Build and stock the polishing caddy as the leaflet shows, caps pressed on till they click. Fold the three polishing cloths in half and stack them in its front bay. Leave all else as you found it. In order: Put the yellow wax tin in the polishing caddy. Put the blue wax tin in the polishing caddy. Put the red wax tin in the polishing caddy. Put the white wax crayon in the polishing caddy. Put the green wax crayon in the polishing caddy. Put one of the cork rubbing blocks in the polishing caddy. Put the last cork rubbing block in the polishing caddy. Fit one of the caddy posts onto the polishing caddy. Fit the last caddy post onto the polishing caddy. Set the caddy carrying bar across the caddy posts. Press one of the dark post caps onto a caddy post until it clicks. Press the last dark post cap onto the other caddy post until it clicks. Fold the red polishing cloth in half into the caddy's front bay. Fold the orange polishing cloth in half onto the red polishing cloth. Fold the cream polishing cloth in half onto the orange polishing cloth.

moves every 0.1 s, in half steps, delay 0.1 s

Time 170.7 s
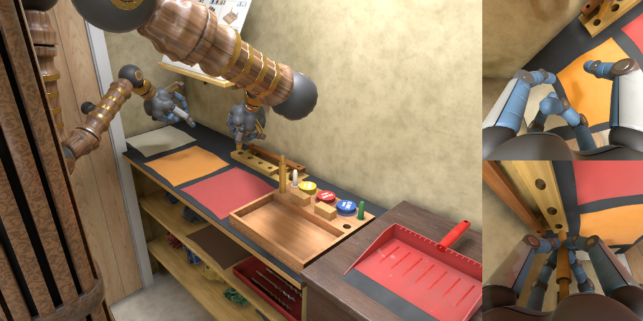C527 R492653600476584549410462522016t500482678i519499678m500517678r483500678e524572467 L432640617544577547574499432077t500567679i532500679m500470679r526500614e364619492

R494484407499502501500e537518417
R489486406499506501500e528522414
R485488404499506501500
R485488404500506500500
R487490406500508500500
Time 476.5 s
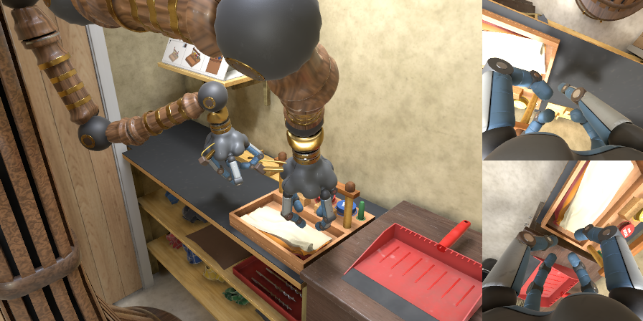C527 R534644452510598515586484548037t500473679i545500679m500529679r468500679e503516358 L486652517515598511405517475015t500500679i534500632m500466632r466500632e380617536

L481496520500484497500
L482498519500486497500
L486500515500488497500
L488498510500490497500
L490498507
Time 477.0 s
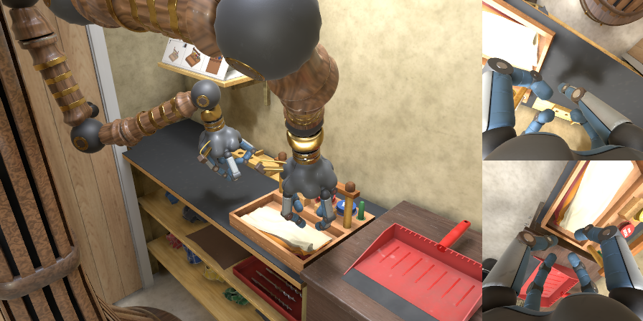C527 R534644452510598515586484548037t500473679i545500679m500529679r468500679e503516358 L482652522516598512410520462015t500500679i534500632m500466632r466500632e374618535

L493500507500496500500
hold
hold
L497498500
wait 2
L499498499500502500500
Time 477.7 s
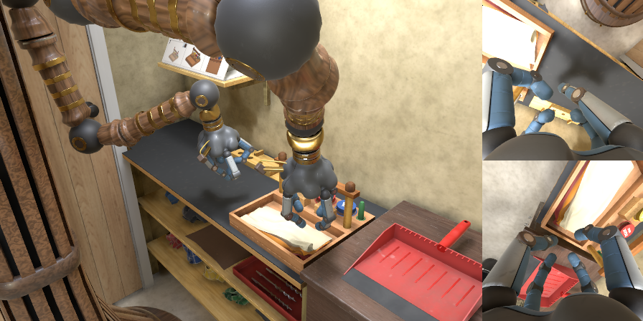C527 R534644452510598515586484548037t500473679i545500679m500529679r468500679e503516358 L481652523516598513411520460015t500500679i534500632m500466632r466500632e373618535

L499498499500506500500
L500498497501510501500
L501498496501512501500
L503500494501514501500
L503500494503516503500
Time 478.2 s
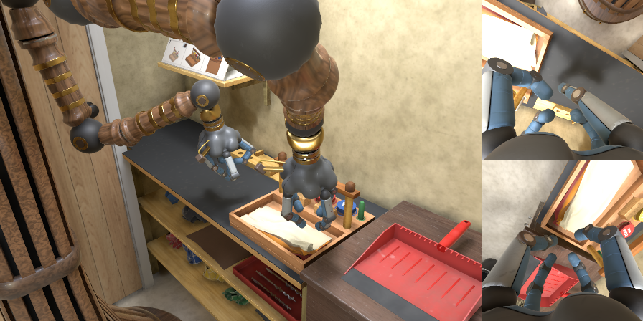C527 R534644452510598515586484548037t500473679i545500679m500529679r468500679e503516358 L482652523516598512407519467015t500500679i534500632m500466632r466500632e374618535

L504500493502518504500
L505500491500518503500
L505500491501518501500
L505498491503518503500
L505498491502518504500
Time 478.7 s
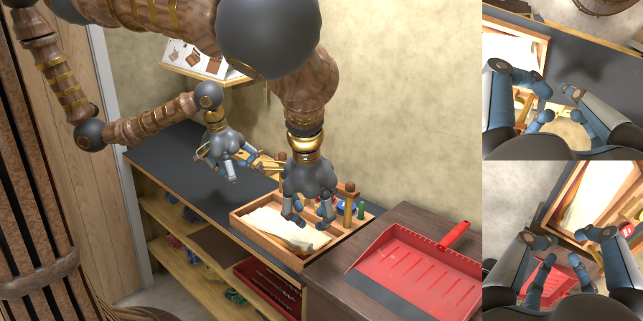C527 R534644452510598515586484548037t500473679i545500679m500529679r468500679e503516358 L484652520515598512403517484015t500500679i534500632m500466632r466500632e376618535

L507500493500518503500
L507502493500518503500
L507502490501518501500
L508502488503518503500
L509502487502518504500
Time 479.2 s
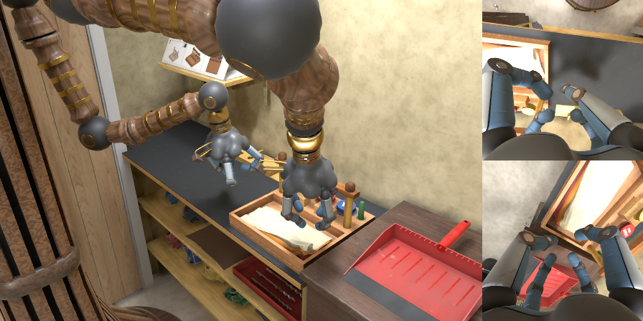C527 R534644452510598515586484548037t500473679i545500679m500529679r468500679e503516358 L486653518514598511401514501015t500500679i534500632m500466632r466500632e380617536

L512500487500518503500
L512502487500518503500
L514504485501518501500
L515506484501518501500
L518508481502520504500
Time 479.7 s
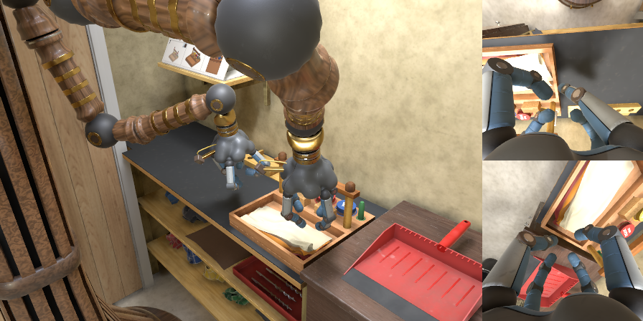C527 R534644452510598515586484548037t500473679i545500679m500529679r468500679e503516358 L490654514513599510402511519015t500500679i534500632m500466632r466500632e385615537

L522508477502518504500
L526512472501516501500e540486507
L531514469500514500500
L533518471500510500500
L531522469500506500500
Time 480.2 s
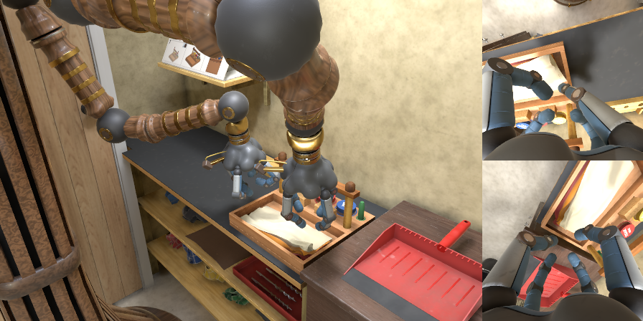C527 R534644452510598515586484548037t500473679i545500679m500529679r468500679e503516358 L498658506511599510406507534015t500500679i534500632m500466632r466500632e394612538

L529528472
L525534476
L515536487
L507536493
L501530499
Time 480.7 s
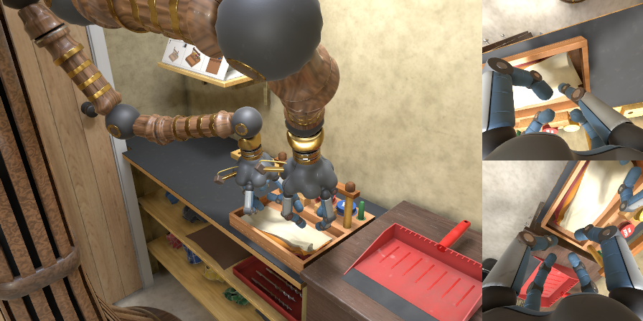C527 R534644452510598515586484548037t500473679i545500679m500529679r468500679e503516358 L505668500511599510407507535015t500500679i534500632m500466632r466500632e402608536

L497524500
L497516500
L497510500
hold
L497500500
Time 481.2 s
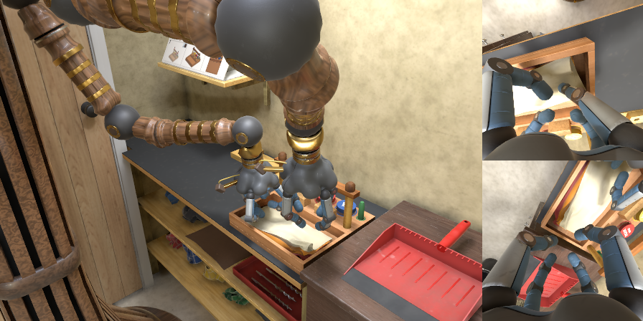C527 R534644452510598515586484548037t500473679i545500679m500529679r468500679e503516358 L506673500511599509407507535015t500500679i534500632m500466632r466500632e402608536

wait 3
L496498499
L494498497
L493498496
L493498496
L490498496
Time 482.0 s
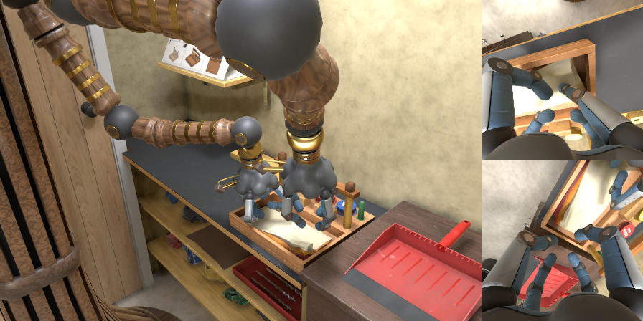C527 R534644452510598515586484548037t500473679i545500679m500529679r468500679e503516358 L505673500511599509407507535015t500500679i534500632m500466632r466500632e401609536

L490498496
L493500496
L493500496
L493498496
L493498496
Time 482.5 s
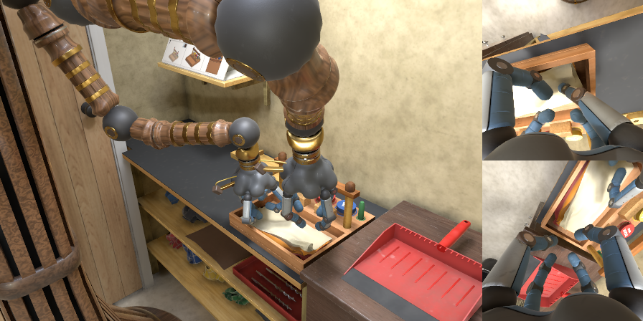C527 R534644452510598515586484548037t500473679i545500679m500529679r468500679e503516358 L503673498511599509407507535015t500500679i534500632m500466632r466500632e400609535

L494498497
L494498497
hold
hold
hold
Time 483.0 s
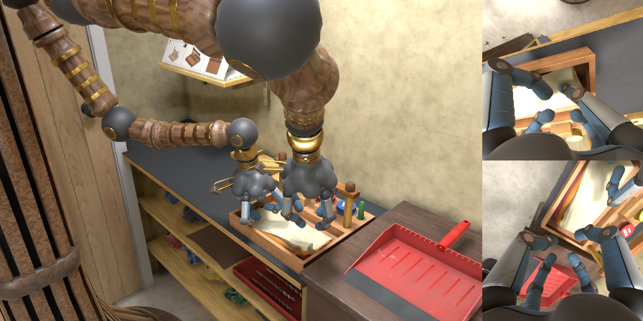C527 R534644452510598515586484548037t500473679i545500679m500529679r468500679e503516358 L503673498511599509407507535015t500500679i534500632m500466632r466500632e400609535

L497500500
hold
L497500500
L497500500
L496500499
L491500497
L490500496
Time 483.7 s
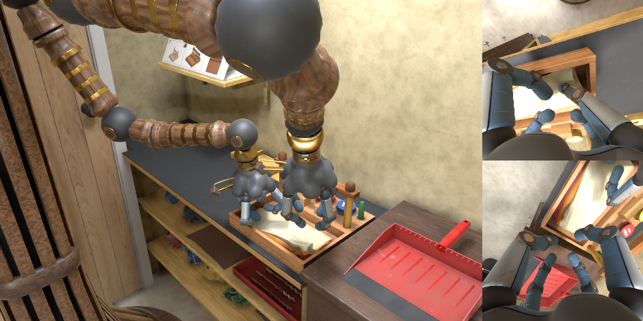C527 R534644452510598515586484548037t500473679i545500679m500529679r468500679e503516358 L502674497511599509407507535015t500500679i534500632m500466632r466500632e399610535

L491498495
L493498496
L493500496
L491498495
L491498495t500501501
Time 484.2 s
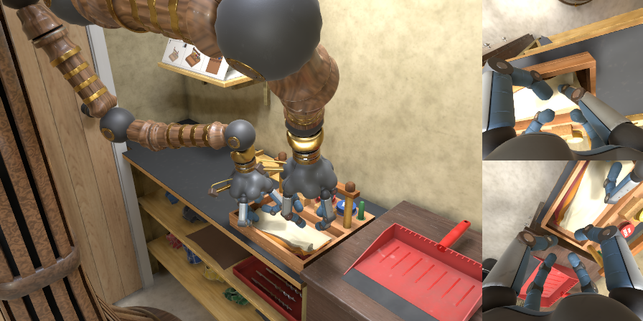C527 R534644452510598515586484548037t500473679i545500679m500529679r468500679e503516358 L501674496511599509407507535014t500500678i534500632m500466632r466500632e398610535

hold
L494498500
L494498500
hold
hold
hold
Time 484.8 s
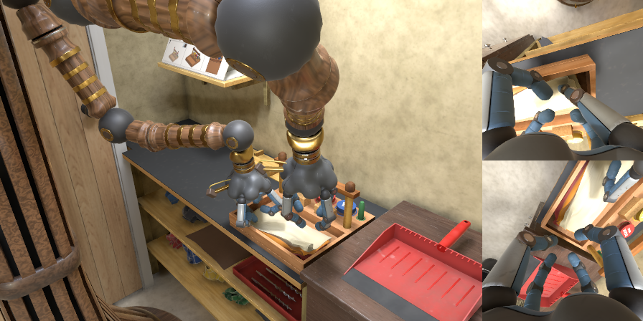C527 R534644452510598515586484548037t500473679i545500679m500529679r468500679e503516358 L500674495511599509407507535015t500500679i534500632m500466632r466500632e398610534

L497490500t500501500
L497480500
L499470501
L499462504
L496452507t500499500
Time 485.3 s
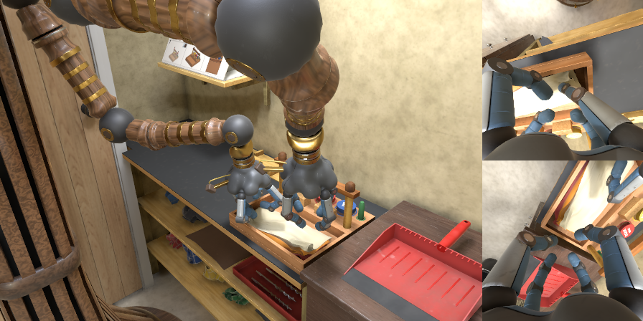C527 R534644452510598515586484548037t500473679i545500679m500529679r468500679e503516358 L500669496511599509407508535016t500501679i534500632m500466632r466500632e398610534

L492448512500496500500
L484452518499490499500
L478458523499486499500
L476468529500482497500
L477476531500480497500
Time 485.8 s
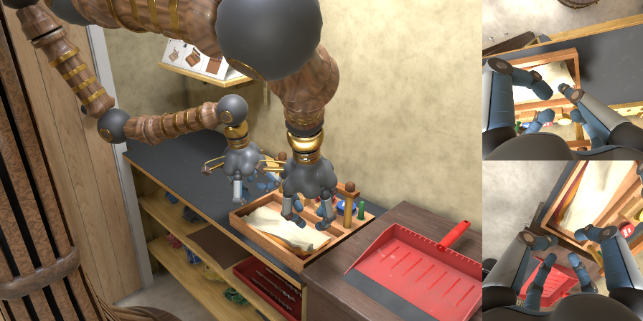C527 R534644452510598515586484548037t500473679i545500679m500529679r468500679e503516358 L497656500512599509404509528015t500500679i534500632m500466632r466500632e396611536

L475482526500480497500
L477484525498480496500
L478486526498480496500
L475490526499482499500
L475492526499482499500
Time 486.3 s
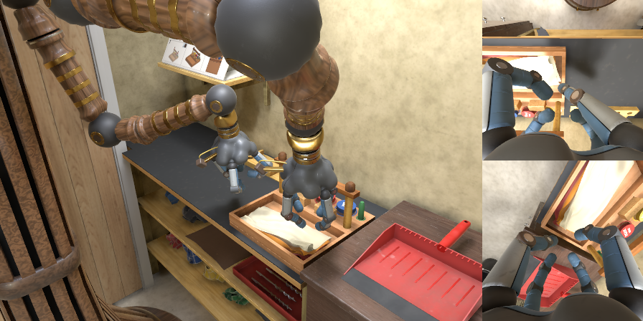C527 R534644452510598515586484548037t500473679i545500679m500529679r468500679e503516358 L491652508514599510401513509015t500500679i534500632m500466632r466500632e388614536

L477492525500480497500
L477492525500480497500
L477494525500482497500
L478494526498482496500
L477496525498480496500
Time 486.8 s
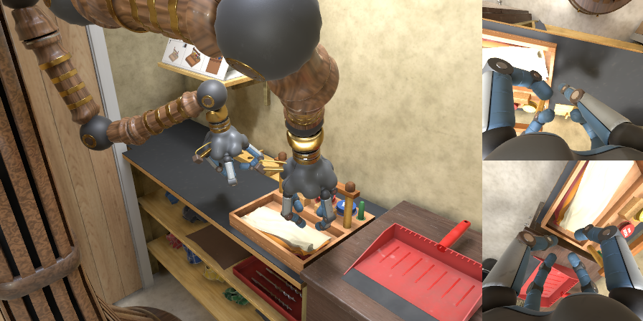C527 R534644452510598515586484548037t500473679i545500679m500529679r468500679e503516358 L485650515515598511402516491015t500500679i534500632m500466632r466500632e381616536

L477496525500480497500
L477496525500480497500
L477496525498482496500
L477496525498482496500
L478498523500482497500
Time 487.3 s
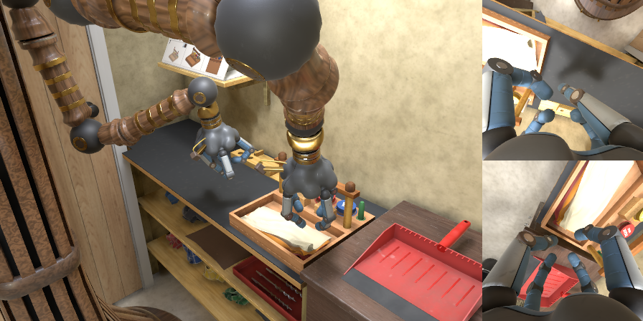C527 R534644452510598515586484548037t500473679i545500679m500529679r468500679e503516358 L479649522516598512406519473015t500500679i534500632m500466632r466500632e374618535

L481498520499484499500
L484500515499488499500
L486500512500492497500
L490498510501494499500
L493498507500496500500
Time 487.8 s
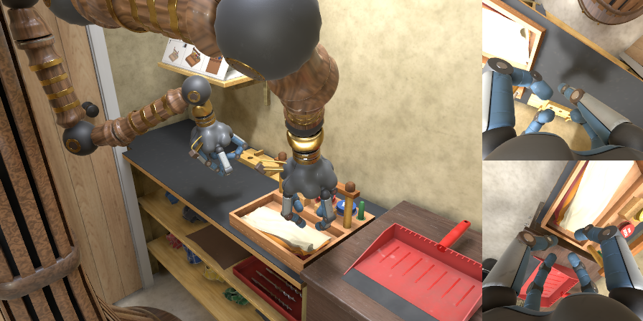C527 R534644452510598515586484548037t500473679i545500679m500529679r468500679e503516358 L476649526517598513410521461015t500500679i534500632m500466632r466500632e368619534

hold
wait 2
Lt500506502i501500504m500499505r499500505
Lt500526509i511500525m500489525r488500525
Lt500566511i540500544m500460544r460500544
Lt500590502i560500541m500440541r440500541
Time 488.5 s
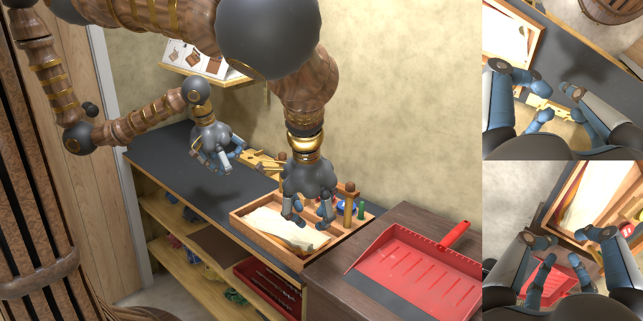C527 R534644452510598515586484548037t500473679i545500679m500529679r468500679e503516358 L475649527516598513411520460024t500507682i536500640m500464640r464500640e368619534

Lt500577493i558500522m500442522r442500522
Lm500464505
Lt500520493
Lt500511496i510500499m500490499r490501499
hold
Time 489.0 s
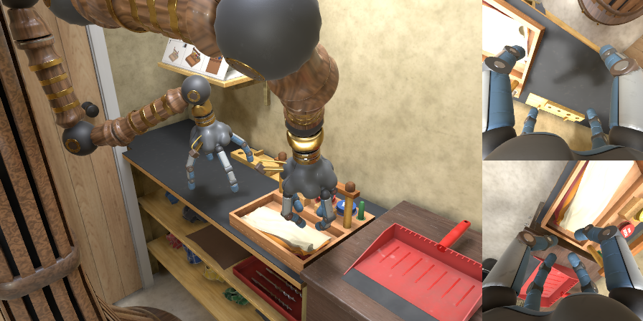C527 R534644452510598515586484548037t500473679i545500679m500529679r468500679e503516358 L475649527516598513411520460188t500604681i603500680m500397680r398499680e368619534

Rt500499500
Rt500490503i508500502m500510503r491500503
Rt500466508i528500506m500535508r467500507
Rt500445506i543500504m500556506r441500504 Lt500499500
Rt500438499i555500498m500560500r436500498
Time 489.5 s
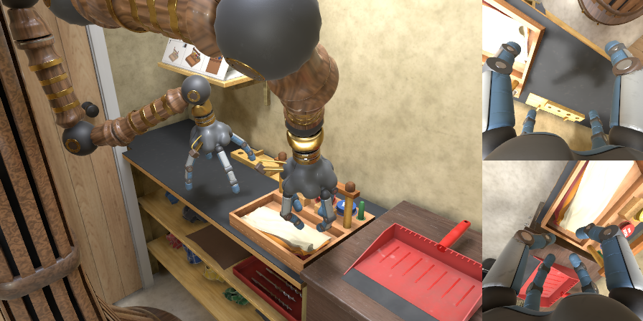C527 R534644452510598515586484548059t500461683i554500681m500540682r458500682e503516358 L475649527516598513411520460195t500611679i610500679m500390679r390500679e368619534

Rt500452493m500543495 Lt500499500
Rt500472494i524500495m500531493r474500494
Rt500488496i509500497r489500496
Rt500495499m500509497
Rt500496498m500503498
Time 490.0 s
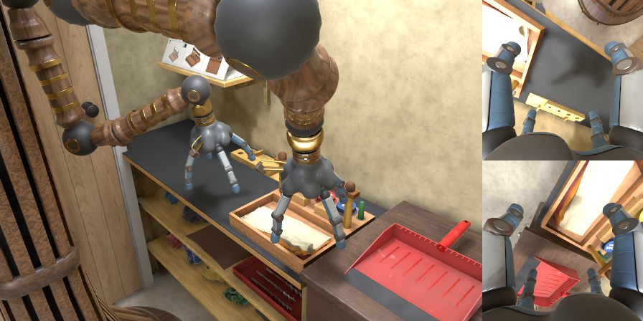C527 R534644452510598515586484548194t500393680i608500679m500607681r392500680e503516358 L475649527516598513411520460195t500610679i610500679m500390679r390500679e368619534

Rt500496499 L496498502
R494494497501500499500t500498499 L490496507501498499500
R494488495t500501500e497488497 L481492515
R491482492500500497500 L474488522503500497500
R488476489500500497500 L468484528504500496500
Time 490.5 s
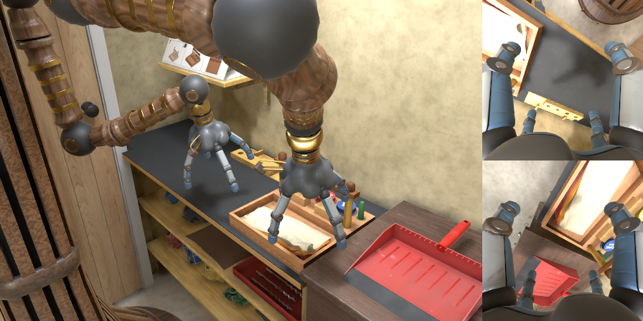C527 R534643451511598516586483548196t500389679i610500679m500610679r391500679e502515357 L474649528517598514411521460195t500610679i610500679m500390679r390500679e366620534

R488472483503500497500 L459484535504500496500
R488468483 L456482541505500494500
R488468483503500497500 L455480543505500494500
R487468482 L455480543505500494500
R487468482501500499500 L455480543504500496500
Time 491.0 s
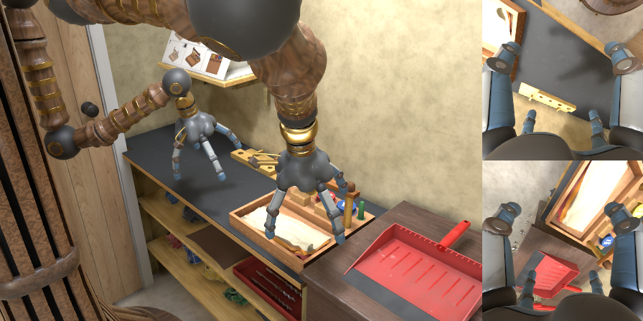C527 R531635447513598518585480548196t500391679i610500679m500610679r391500679e497509352 L464644539522596517412527461195t500610679i610500679m500390679r390500679e354621530

R488468483503500497500 L453480544506498497500
R488468483e477466484 L453480544507498496500
R487468482503500497500e475464485 L452480543505500494500
R488468483 L453480541505500494500
R487470485503500497500 L455482543505498494500
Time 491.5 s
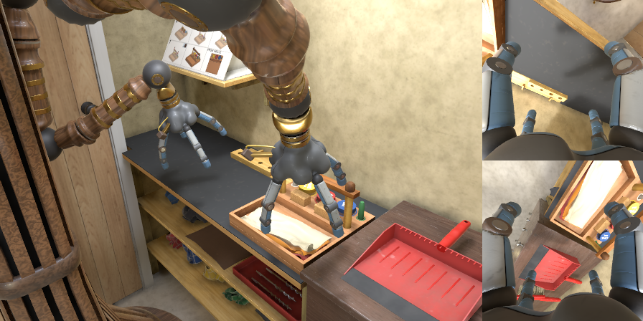C527 R529627442515597519585477548196t500391679i610500679m500610679r391500679e490500347 L452639551527594521414533462195t500610679i610500679m500390679r390500679e340620526

R490472485 L459482538506498497500
R490476488501500499500 L464484532506500497500
R493480490 L473488526
R493484490501500499500 L478492521503500497500
R494488495 L484494515
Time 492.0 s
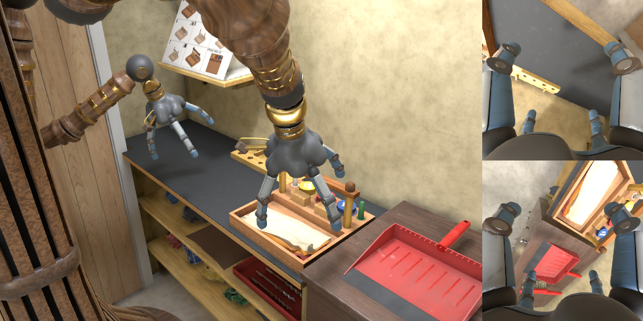C527 R526620439517596521584475547196t500391679i610500679m500610679r391500679e483493344 L442634560530592525415538464195t500610679i610500679m500390679r390500679e331618522

R494492497 L488494510
hold
hold
hold
L496500499
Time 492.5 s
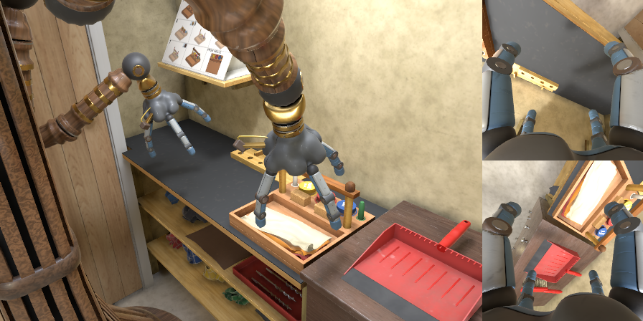C527 R526619438518596521584474547196t500391679i610500679m500610679r391500679e481492343 L440633563531592526415539464195t500610679i610500679m500390679r390500679e329618521

hold
hold
hold
hold
hold
